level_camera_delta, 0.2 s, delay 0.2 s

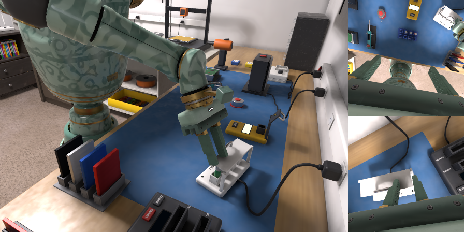R 110 324 404, 37 86 -35, -67 -1 -75, 30. L 77 3 734, 0 100 0, -45 0 -89, 110. Camera 415, 2 49 87, 100 -4 0

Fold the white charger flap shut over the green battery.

R499518501500500500500 L500500500
